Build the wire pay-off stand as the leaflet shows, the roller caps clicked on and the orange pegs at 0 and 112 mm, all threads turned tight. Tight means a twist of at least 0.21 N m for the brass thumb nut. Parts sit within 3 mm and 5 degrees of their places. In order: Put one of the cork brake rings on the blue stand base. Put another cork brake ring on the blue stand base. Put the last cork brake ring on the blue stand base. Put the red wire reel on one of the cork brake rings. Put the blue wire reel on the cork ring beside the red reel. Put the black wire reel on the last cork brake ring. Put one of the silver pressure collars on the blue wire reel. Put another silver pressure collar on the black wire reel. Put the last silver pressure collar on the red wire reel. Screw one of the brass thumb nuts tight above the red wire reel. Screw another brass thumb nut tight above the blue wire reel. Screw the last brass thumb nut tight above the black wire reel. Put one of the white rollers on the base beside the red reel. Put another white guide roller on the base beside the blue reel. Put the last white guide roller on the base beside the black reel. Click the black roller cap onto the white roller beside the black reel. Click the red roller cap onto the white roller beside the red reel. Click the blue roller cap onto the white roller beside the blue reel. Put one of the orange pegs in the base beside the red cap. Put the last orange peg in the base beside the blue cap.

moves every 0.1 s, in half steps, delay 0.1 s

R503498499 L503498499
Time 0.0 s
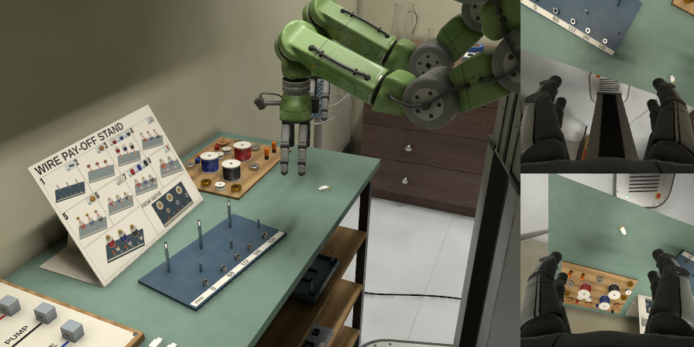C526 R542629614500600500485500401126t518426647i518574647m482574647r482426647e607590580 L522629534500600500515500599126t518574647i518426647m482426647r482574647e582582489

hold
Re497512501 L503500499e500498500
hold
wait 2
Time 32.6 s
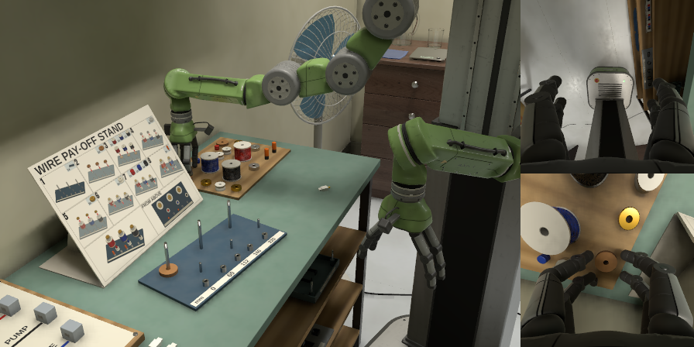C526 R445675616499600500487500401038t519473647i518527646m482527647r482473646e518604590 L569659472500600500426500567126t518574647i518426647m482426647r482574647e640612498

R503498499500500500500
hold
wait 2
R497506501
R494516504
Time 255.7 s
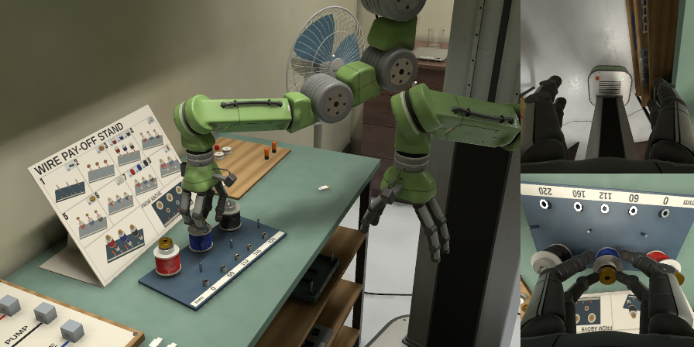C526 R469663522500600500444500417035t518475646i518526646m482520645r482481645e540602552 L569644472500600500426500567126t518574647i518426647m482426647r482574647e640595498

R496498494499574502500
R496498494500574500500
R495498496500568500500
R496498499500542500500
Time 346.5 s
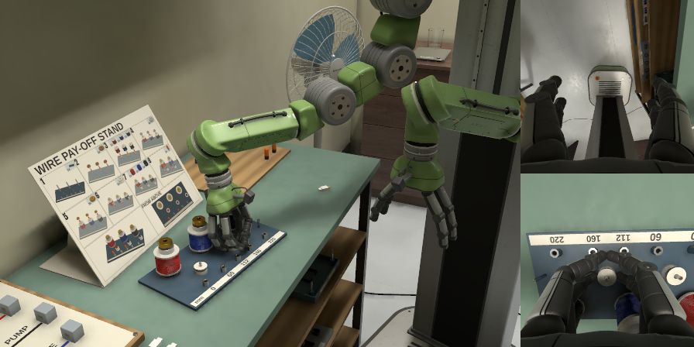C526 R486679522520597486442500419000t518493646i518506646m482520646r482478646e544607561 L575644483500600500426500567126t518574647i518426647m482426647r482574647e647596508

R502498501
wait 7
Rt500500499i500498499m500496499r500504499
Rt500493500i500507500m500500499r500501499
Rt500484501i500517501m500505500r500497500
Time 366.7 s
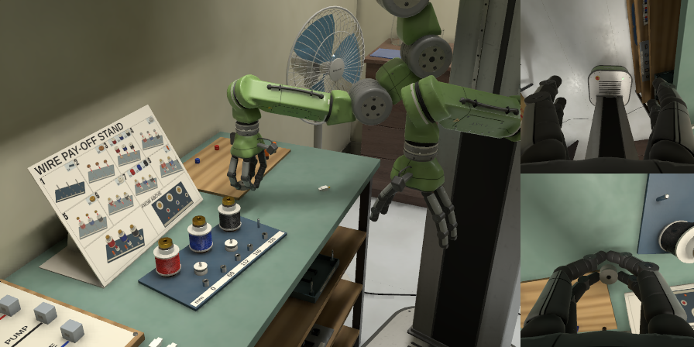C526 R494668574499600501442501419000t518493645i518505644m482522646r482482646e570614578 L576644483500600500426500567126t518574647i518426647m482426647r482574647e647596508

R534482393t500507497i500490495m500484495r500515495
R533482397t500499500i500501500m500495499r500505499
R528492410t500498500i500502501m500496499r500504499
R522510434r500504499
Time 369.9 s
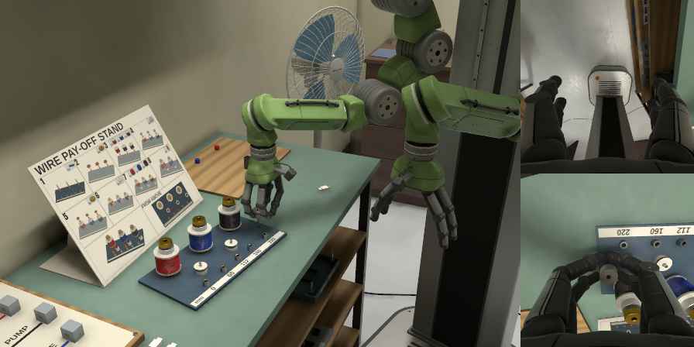C526 R503671544500600500441500419000t518492645i518506645m482523647r482481646e574613574 L576644483500600500426500567126t518574647i518426647m482426647r482574647e647596508

Rt500511495i500485492m500478492r500521491
Rt500503499i500495498m500489497r500511496
Rt500497501i500502501m500496499r500504499
Ri500503501m500496499
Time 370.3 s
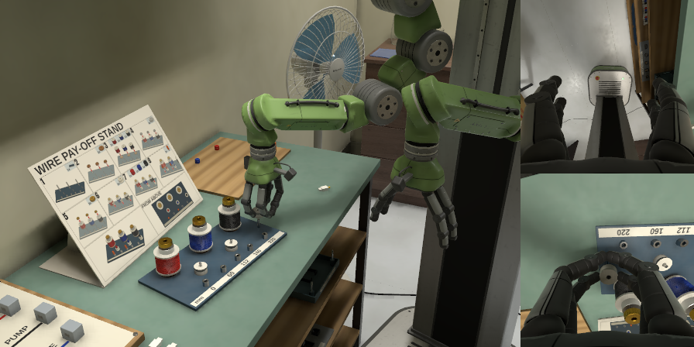C526 R503671544500600500441500419000t518493645i518505644m482522646r482482646e574613574 L576644483500600500426500567126t518574647i518426647m482426647r482574647e647596508

Ri500502501
Rt500503498i500496498m500490497r500509497
Rt500510495i500486493m500481493r500519492
Rt500515493i500480489m500475490r500525489
Rt500510496i500485493m500479493r500521492
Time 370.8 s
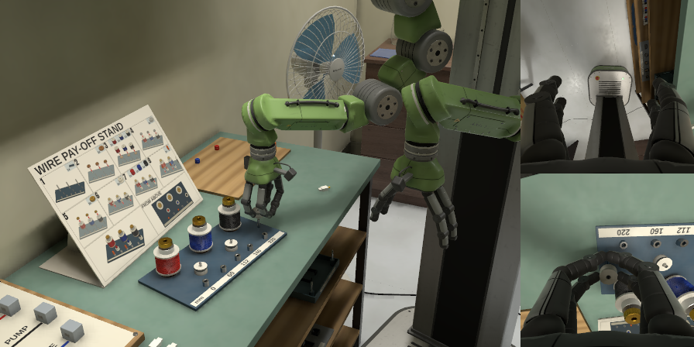C526 R503671544500600500441500419000t518493644i518505644m482522646r482482646e574613574 L576644483500600500426500567126t518574647i518426647m482426647r482574647e647596508

Rt500503499i500496499m500490497r500510497
Rt500498501i500502501m500496499r500504499
Rt500498501i500502501r500504499
hold
Rt500503498i500495497m500489497r500510496
Rt500510495i500485492m500480493r500519492
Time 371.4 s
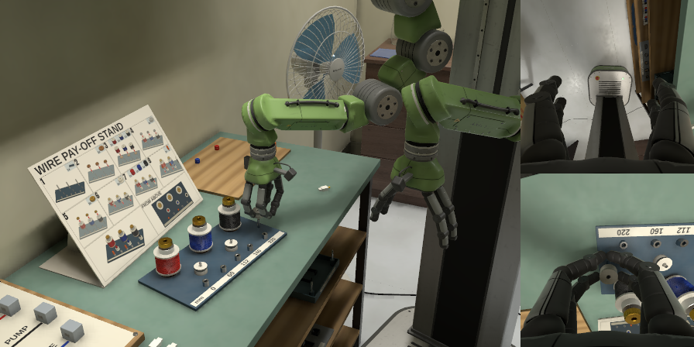C526 R503671544500600501441500419000t518492645i518507645m482523646r482481646e574613574 L576644483500600500426500567126t518574647i518426647m482426647r482574647e647596508

Rt500514493i500480489m500475490r500525489
Rt500509496i500488494m500481493r500518493
R502500501t500501500i500498500m500492498r500508498
R501504503t500498501i500503502m500496499r500504499
R501506503t500498500r500504499
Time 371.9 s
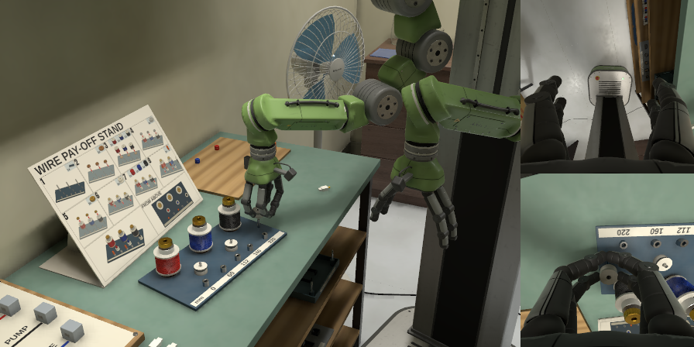C526 R503671544500600501441500419000t518493645i518505644m482522646r482482646e574613574 L576644483500600500426500567126t518574647i518426647m482426647r482574647e647596508

R501508503t500499500
R502510501t500503498i500495498m500490497r500509497
R502512501t500510496i500486493m500481494r500519493
R502514501499500497500t500514493i500480489m500475490r500525489
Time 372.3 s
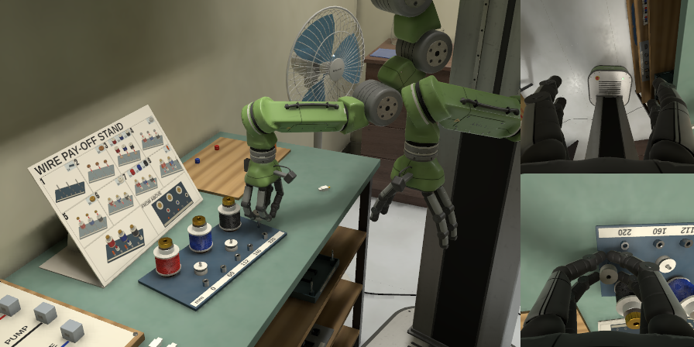C526 R503673544500600500441500419000t518492645i518507645m482522646r482481646e574613574 L576644483500600500426500567126t518574647i518426647m482426647r482574647e647596508

R499516502491500489500t500510496i500486493m500480493r500520492
R499516504485500482500t500502499i500497498m500491497r500509497
R499512504485500482500t500498501i500502501m500496499r500504499
R499508502489500484500t500498501
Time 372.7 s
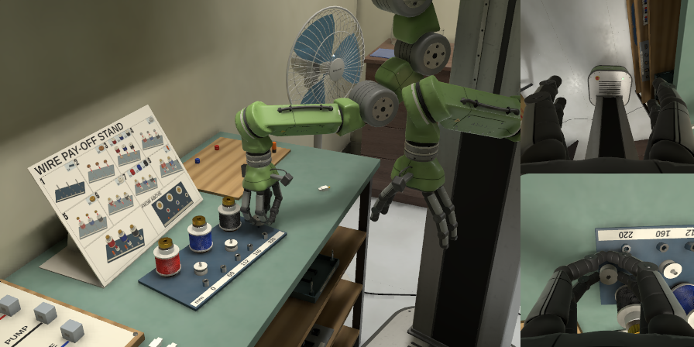C526 R503677545509599493441500419000t518493644i518506644m482522646r482482646e569613574 L576644483500600500426500567126t518574647i518426647m482426647r482574647e647596508

R499508502490500486500
R499508502489500488500t500503499i500496498m500491498r500510497
R501504503494500492500t500510495i500486492m500481493r500519492
R502498501t500514493i500480489m500475490r500525489
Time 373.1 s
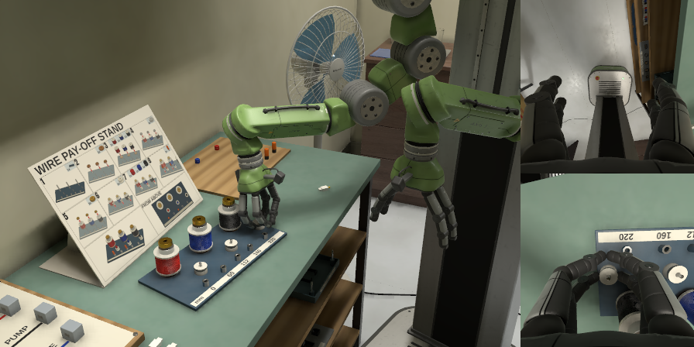C526 R502679545519597486441500419000t518493645i518506645m482522646r482481646e564612573 L576644483500600500426500567126t518574647i518426647m482426647r482574647e647596508

Rt500509495i500486493m500480493r500519492
Rt500501499i500497499m500491497r500509497
Rt500497501i500503501m500496499r500504499
hold
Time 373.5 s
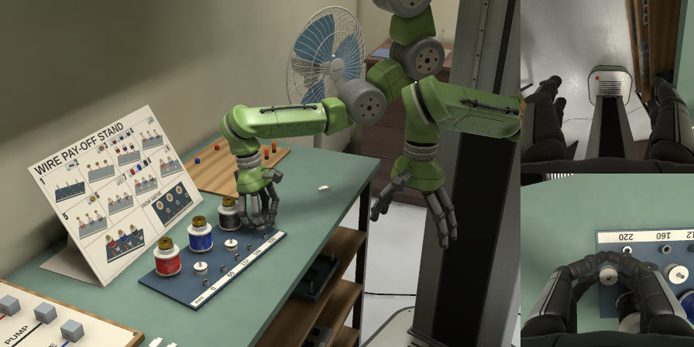C526 R502679545520597486441500419000t518493644i518505644m482522646r482482646e564612573 L576644483500600500426500567126t518574647i518426647m482426647r482574647e647596508

hold
Rt500505498i500494497m500489497r500511496
Rt500512495i500484492m500480493r500520492
Rt500514493i500480490m500475490r500525489
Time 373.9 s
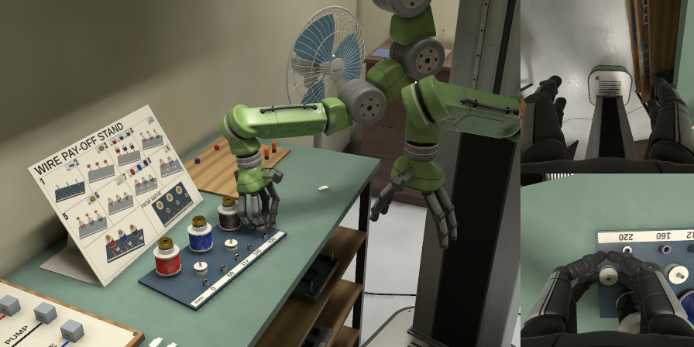C526 R502679545520597486441500419000t518493644i518506644m482522646r482482646e564612573 L576644483500600500426500567126t518574647i518426647m482426647r482574647e647596508

Rt500509496i500487494m500480493r500519493
Rt500502499i500497499m500491497r500509497
Rt500498500i500503501m500496499r500504499
Rt500498500r500504499
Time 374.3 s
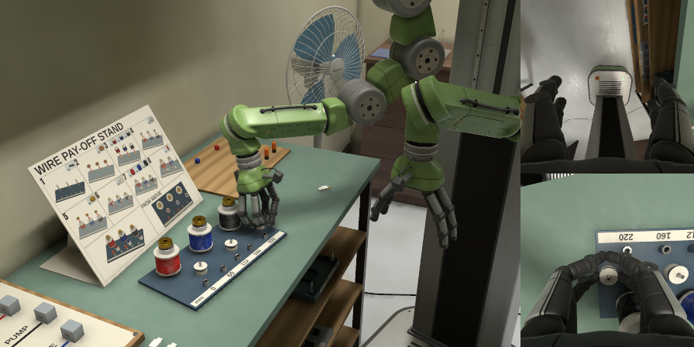C526 R502679545520597486441500419000t518492645i518506644m482522646r482482646e564612573 L576644483500600500426500567126t518574647i518426647m482426647r482574647e647596508

hold
Rt500504499i500494498m500490497r500510497
Rt500511495i500485493m500480493r500519492
Rr500520492
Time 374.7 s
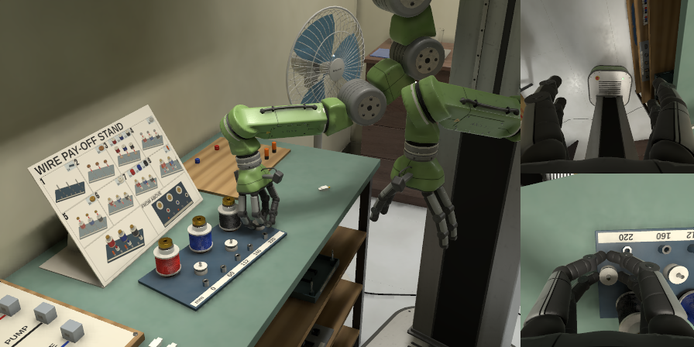C526 R502679545520597486441501419000t518493644i518506644m482522646r482481646e564612573 L576644483500600500426500567126t518574647i518426647m482426647r482574647e647596508

Rt500498499i500499498m500489496r500510496
Rt500483501i500517502m500500499r500497499
Rt500477502i500525503m500506500r500491500
Rr500491500
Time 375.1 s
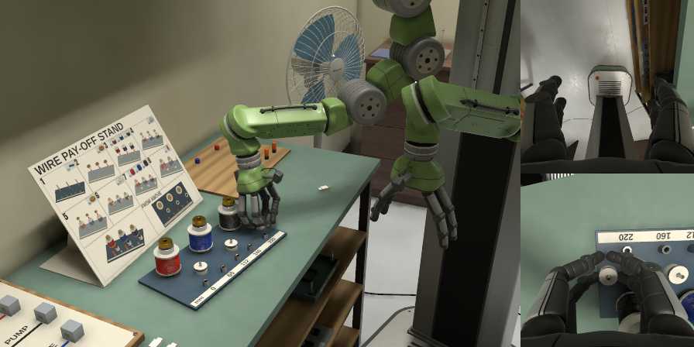C526 R502679545520597486441500419012t518484645i518512645m482522646r482480646e564612573 L576644483500600500426500567126t518574647i518426647m482426647r482574647e647596508

R502498501t500491501m500506501r500492501
Rt500498501i500504501m500502501r500497501
Ri500501500
R502496501t500501500
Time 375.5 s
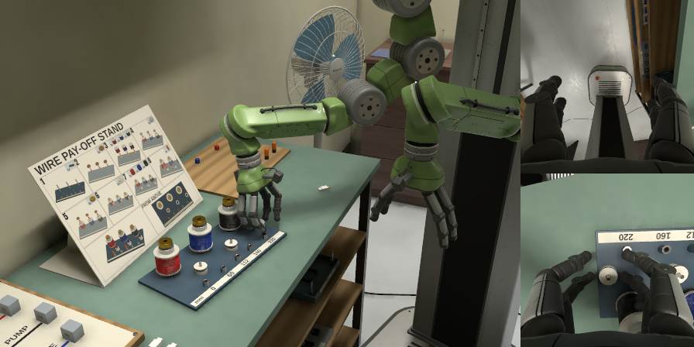C526 R502679545520597486441500419042t518471646i518529647m482528647r482472647e564612573 L576644483500600500426500567126t518574647i518426647m482426647r482574647e647596508

R502488501i500499500
R502478501503500505500t500501500
R504464499508500513500t500501500i500499500
R504456499514500520500
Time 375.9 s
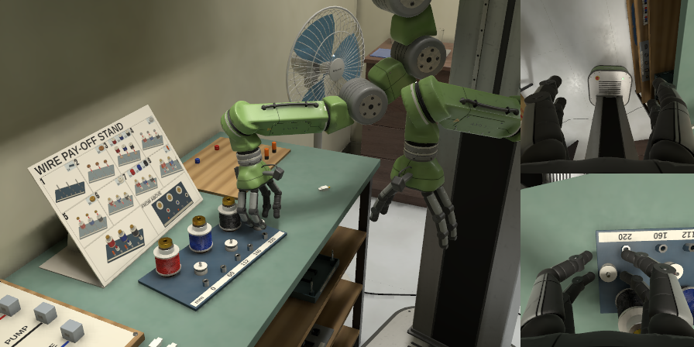C526 R502675545517598488441500419041t518472646i518528647m482528647r482472647e565612573 L576644483500600500426500567126t518574647i518426647m482426647r482574647e647596508

R504454499518500523500
R498448506516500522500
R485434525510500514500
R471430549504500506500
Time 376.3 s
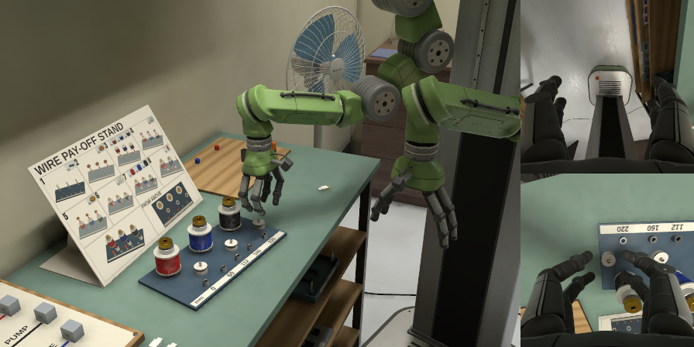C526 R501662547501600499441500419040t518472646i518528647m482528647r482472647e572609574 L576644483500600500426500567126t518574647i518426647m482426647r482574647e647596508

R455448571
R446468585e460492506
R444476591e453496509
R444478591e449492512
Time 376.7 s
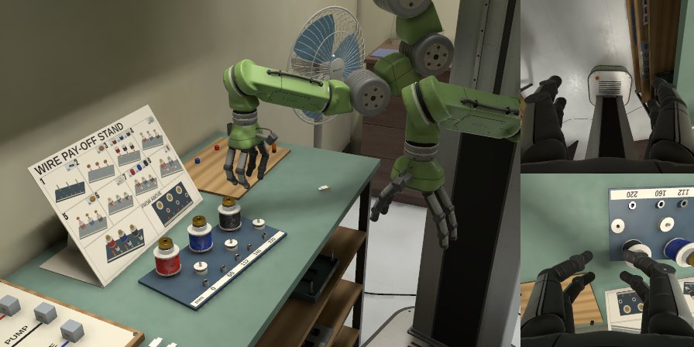C526 R491655562500600499441499419040t518472646i518528647m482528647r482472647e567607575 L576644483500600500426500567126t518574647i518426647m482426647r482574647e647596508

R442476590e446490518 Le500498500
R444478591
R444478591
R444478591
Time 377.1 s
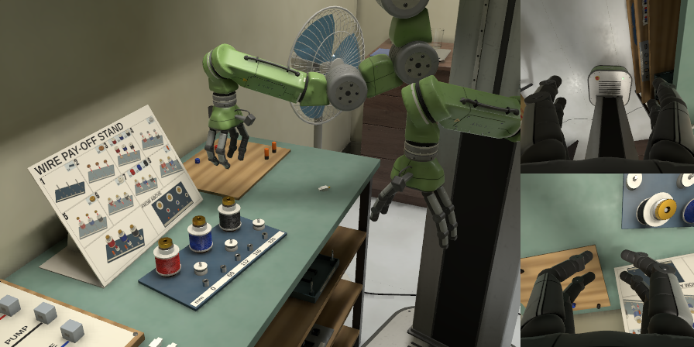C526 R477650584501600499441500419040t518472646i518528647m482528647r482472647e552603580 L576644483500600500426500567126t518574647i518426647m482426647r482574647e647596508

R442476590
R446478585
R452480579
R461482565
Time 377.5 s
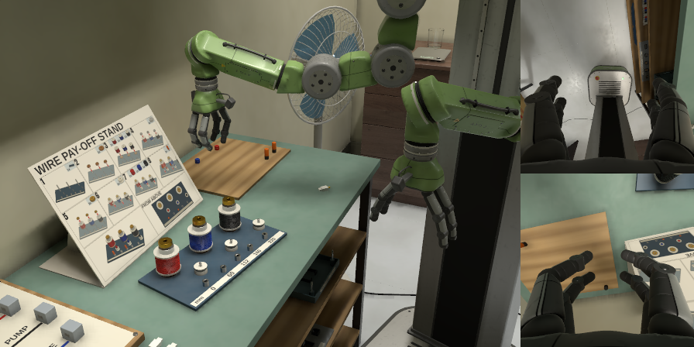C526 R466646600501600499441500419040t518472646i518528647m482528647r482472647e541599586 L576644483500600500426500567126t518574647i518426647m482426647r482574647e647596508

R472486545
R485492527
R494496511
hold
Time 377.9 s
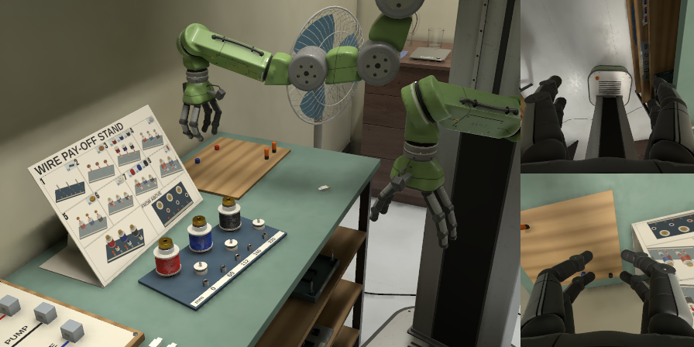C526 R460644609501600499441500419040t518472646i518528647m482528647r482472647e534595591 L576644483500600500426500567126t518574647i518426647m482426647r482574647e647596508

hold
hold
L502500501
R503508499e498516499 L502510501e500508500
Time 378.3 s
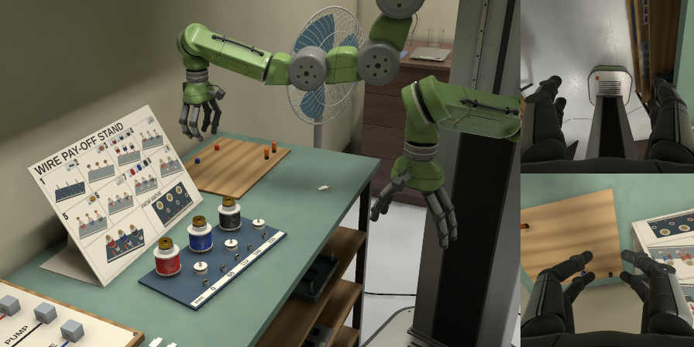C526 R460644609500600500441500419040t518472646i518528647m482528647r482472647e534595591 L576644483500600500426500567126t518574647i518426647m482426647r482574647e647596508

R503524499e498532499 L502524501e500522500
R502536501e500540500 L504538499e500536500
R502546501e500544500 L503548499e500546500
R502552501e500548500 L502552501e500550500
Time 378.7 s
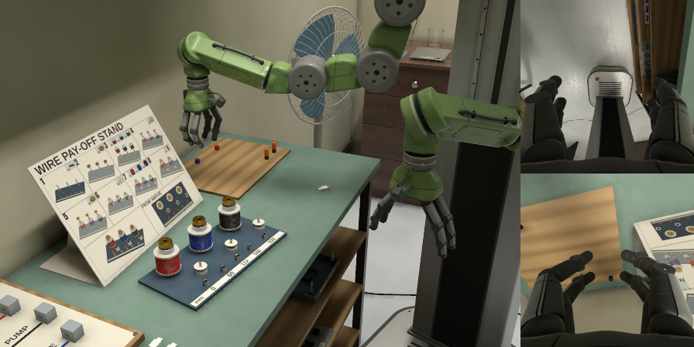C526 R460650609500600500441500419040t518472646i518528647m482528647r482472647e534601591 L576651483500600500426500567126t518574647i518426647m482426647r482574647e647600508

R504550499e500550500 L504550501e500548500
R504544501e500548500 L504546501e500546500
R502540501e500544500 L503542499e498546499
R502538501e498542499 L503542499e498544499
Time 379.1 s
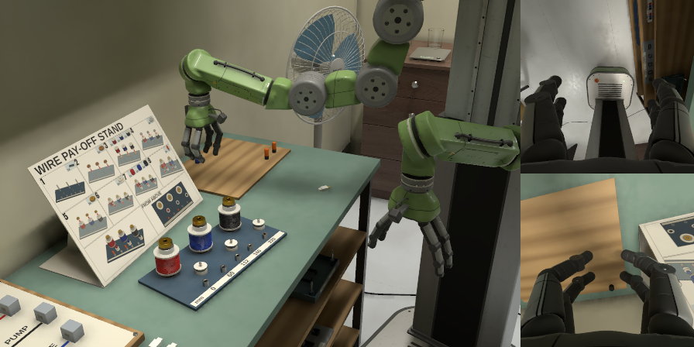C526 R460663609500600500441500419040t518472646i518528647m482528647r482472647e534614591 L576663483500600500426500567126t518574647i518426647m482426647r482574647e647613508

R503538499e500542500 L502542501e500542500
R503540499e500542500 L504542501e500542500
R502540501e500542500 L503540499e500542500
R502534501e500540500 L503536499e498540499
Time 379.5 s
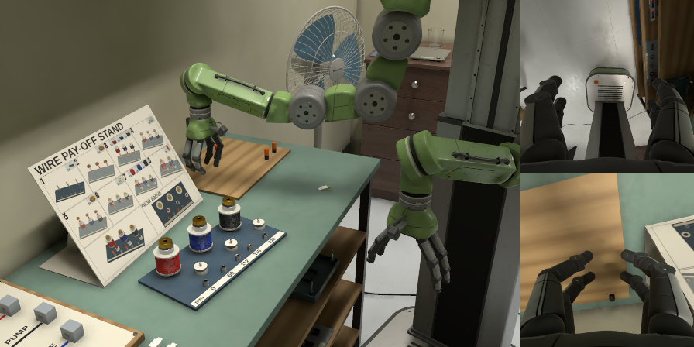C526 R460671609500600500441500419040t518472646i518528647m482528647r482472647e534621591 L576671483500600500426500567126t518574647i518426647m482426647r482574647e647620509

R502524501e498534499 L502526501e498534499
R503510499
hold
hold
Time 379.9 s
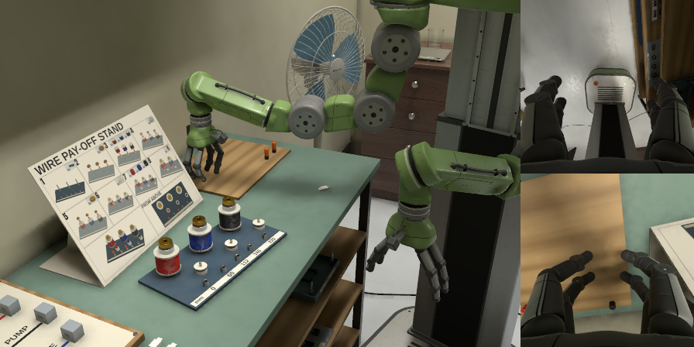C526 R460675609500600500441500419040t518472646i518528647m482528647r482472647e534628591 L576675483500600500426500567126t518574647i518426647m482426647r482574647e647627508

R504500501
hold
hold
R492496506
R478494516
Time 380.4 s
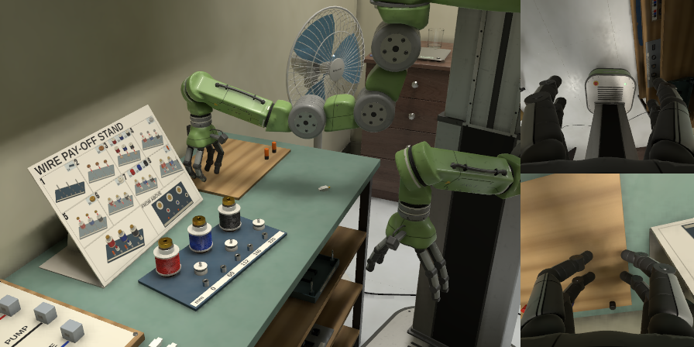C526 R460675609500600500441500419040t518472646i518528647m482528647r482472647e534627591 L576676483500600500426500567126t518574647i518426647m482426647r482574647e647627508

R459490528
R440486539
R433482543501500503500 L502500501
R433482543
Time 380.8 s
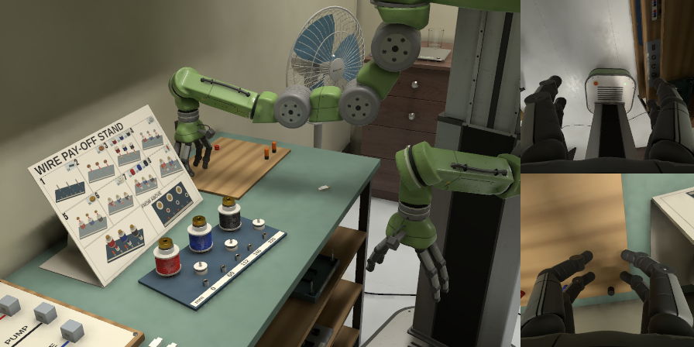C526 R449673616501600499441500419040t518472646i518528647m482528647r482472647e525622595 L576676483500600500426500567126t518574647i518426647m482426647r482574647e647627508

R446488535
R459494526
R478506516
R493514508
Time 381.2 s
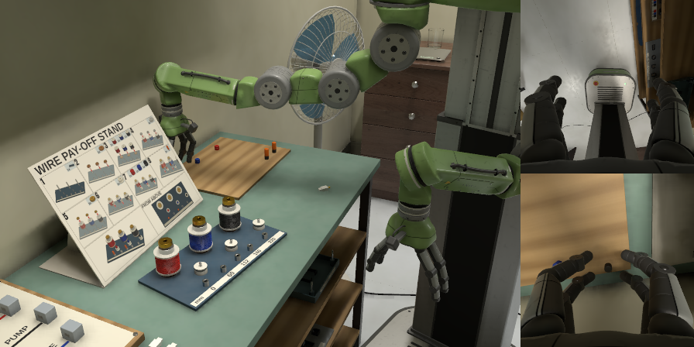C526 R438672622501600500441500419040t518472646i518528647m482528647r482472647e513610600 L576676483500600500426500567126t518574647i518426647m482426647r482574647e647627508

R501512503
R502504501
hold
hold
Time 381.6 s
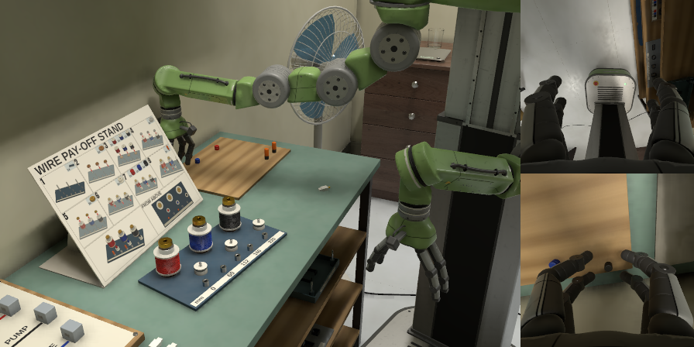C526 R437674623500600500441500419040t518472646i518528647m482528647r482472647e512609601 L576676483500600500426500567126t518574647i518426647m482426647r482574647e647627508

hold
R503514499t500504500i500495500m500495500r500505500
R501530498t500505500i500494500
R503532499t500505500m500494500r500505500
R503522499t500505500i500495500m500496500r500505500
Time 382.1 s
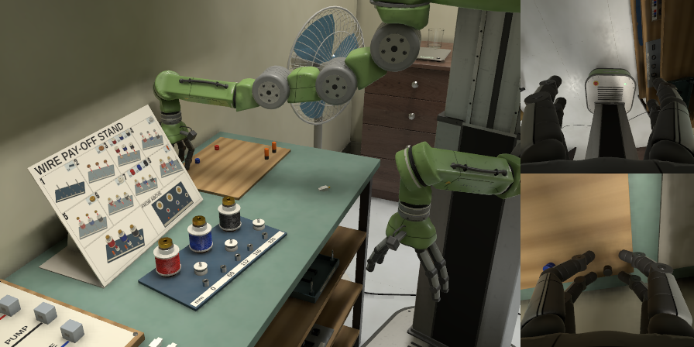C526 R437679623500600500441500419032t518476646i518524647m482524647r482476647e511610601 L576676483500600500426500567126t518574647i518426647m482426647r482574647e647627508

R504510499t500507498i500488496m500488496r500512496
Rt500501500i500498500m500498500r500502500
Rt500500501
hold
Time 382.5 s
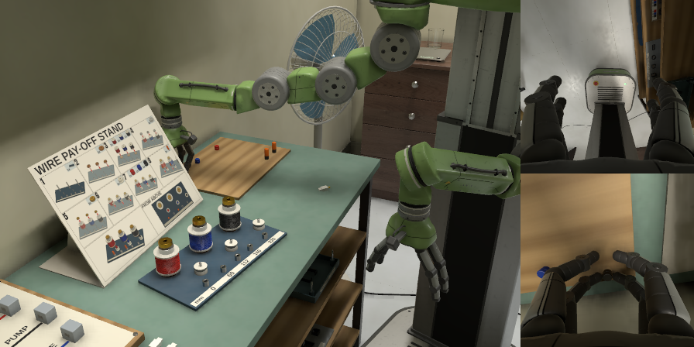C526 R437681623500600500441500419020t518481646i518517646m482517646r482483645e511611600 L576676483500600500426500567126t518574647i518426647m482426647r482574647e647627508

hold
Rm500501500
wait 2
Rt500506500i500495500m500495500r500505500
hold
Rt500506500i500494500m500495500r500505500
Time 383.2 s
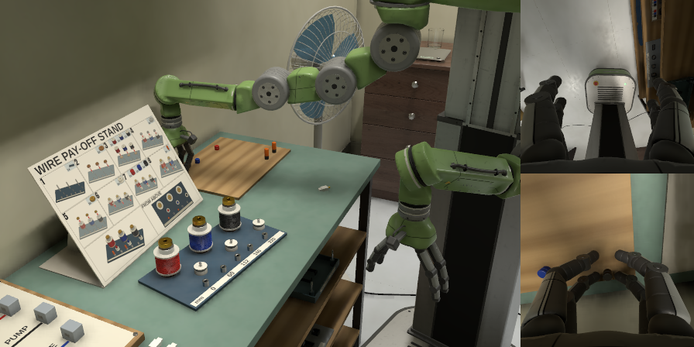C526 R437681623500600500441500419019t518483647i518518647m482518647r482482647e511611600 L576676483500600500426500567126t518574647i518426647m482426647r482574647e647627508

Rt500506500i500494500m500495500r500505500
Rt500506500i500495500m500495500r500505500
Rt500506500i500494500m500499500r500501500
Rt500506499i500494499
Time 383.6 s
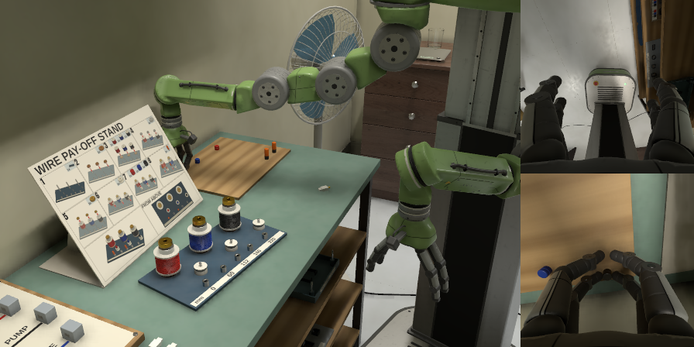C526 R437681623500600500441500419005t518490647i518511647m482514647r482485647e511611601 L576676483500600500426500567126t518574647i518426647m482426647r482574647e647627508

Ri500494499m500500499
R504490501t500503498i500495498m500493497r500507497
R504474501t500509495i500487493m500483493r500517493
R510460495t500515492i500479488m500475488r500525488
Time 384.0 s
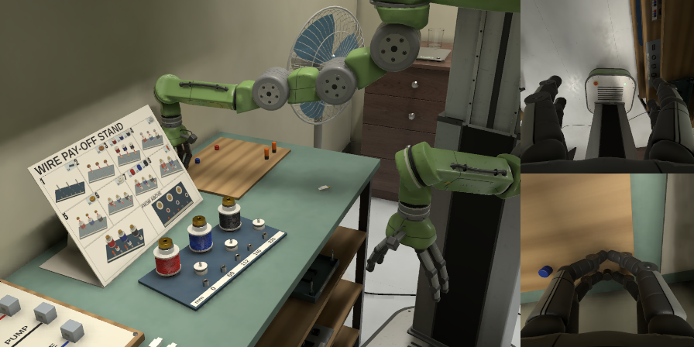C526 R437680623500600500441500419000t518494646i518507646m482514647r482486647e511611600 L576676483500600500426500567126t518574647i518426647m482426647r482574647e647627508

R524458485t500516491i500478487m500474487r500526487
R548472472t500509496i500487494m500483493r500517493
R571492458t500501499i500498499m500493498r500507498e558564471
R581506453t500500499i500499499m500494498r500506498
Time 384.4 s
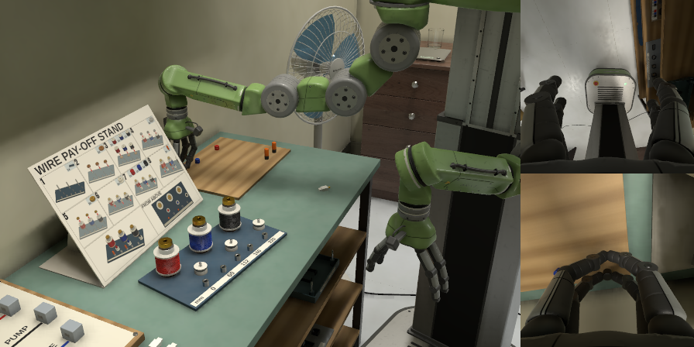C526 R444673619499600500441500419000t518495646i518506646m482513646r482487646e517615598 L576676483500600500426500567126t518574647i518426647m482426647r482574647e647627508

R579508455t500500499i500499499m500494498r500506498
R563506462
R542504474
R523502487 L502500501
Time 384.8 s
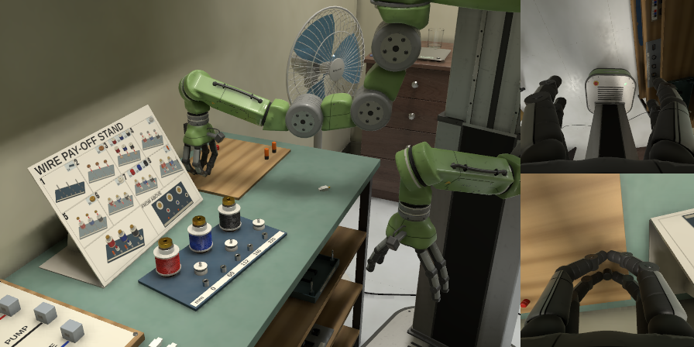C526 R459674610498600501441500419000t518493645i518507645m482513647r482486647e532627592 L576676483500600500426500567126t518574647i518426647m482426647r482574647e647627508

R510502495
R504500499
Rt500502500i500498499
hold
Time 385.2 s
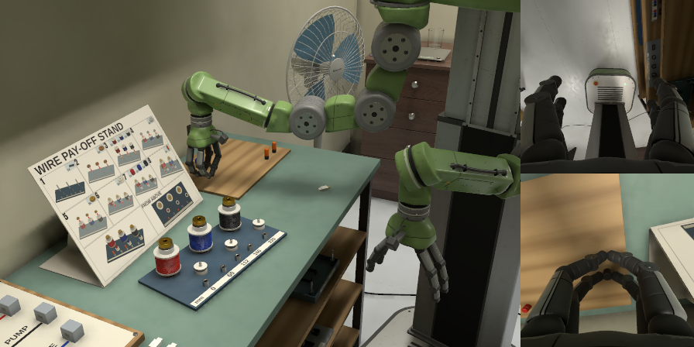C526 R460675609500600500441500419000t518494646i518507645m482513647r482486647e534628591 L576676483500600500426500567126t518574647i518426647m482426647r482574647e647627508

hold
R503494499t500502499i500497499 L503494499
R503482499e497482501 L502482501e498484499
R502466501t500502499e497464501 L502468501e500468500
R502450501500498500500e497452501 L502454501e500454500
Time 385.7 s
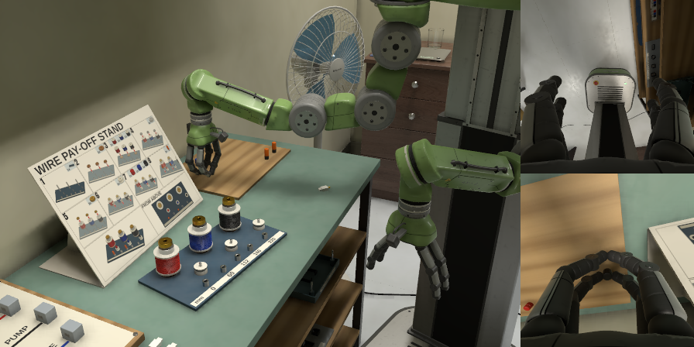C526 R460672609500600500441500419000t518494646i518507646m482513647r482486647e534627591 L576673483500600500426500567126t518574647i518426647m482426647r482574647e647626508

R504444501i500496499e497448501 L504446499e498452499
R503440499e497446501 L504442499e496452499
R504446499e498450499 L503444499e496454499
R503452499e498454499 L500452500e498454499
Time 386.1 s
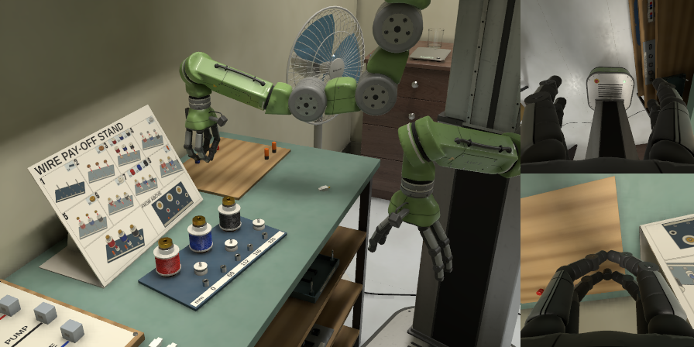C526 R460659609500600500442500419000t518494646i518507646m482513647r482486647e534613591 L576660483500600500426500567126t518574647i518426647m482426647r482574647e647613508

R502466501e500462500 L502466501e500456500
R502482501 L502484501e502472501
hold
hold
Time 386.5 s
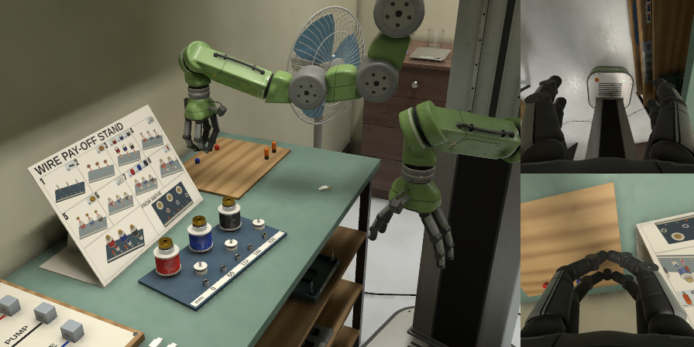C526 R460655609500600500442500419000t518494646i518507646m482513647r482486647e534608591 L576656483500600500426500567126t518574647i518426647m482426647r482574647e647607508

hold
hold
R514500484
R527502463
